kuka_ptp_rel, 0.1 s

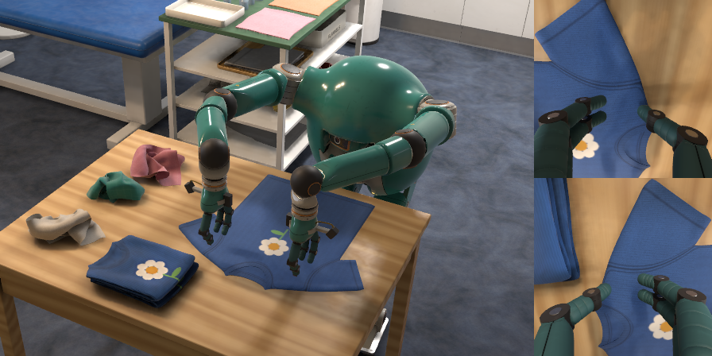R joints 131 42 -82 46 -81 95 33, 687 -140 837, 0 0 -100, -100 -1 0, 34, tips 0 -24 144, 12 27 145, -12 27 145. L joints 137 36 -97 42 -67 90 34, 683 94 834, 0 0 -100, 100 0 0, 40, tips 0 28 145, 12 -29 146, -12 -29 146. Torso joints 275. Base. Camera 1959 625 1978, -75 -37 -55, -46 89 2

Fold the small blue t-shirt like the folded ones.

R: GRIP(43.9)
L: PTP_REL {A1 0.01, A2 0.04, A3 0.00, A4 0.07, A5 0.00, A6 -0.01, A7 0.02}
L: GRIP(43.5)
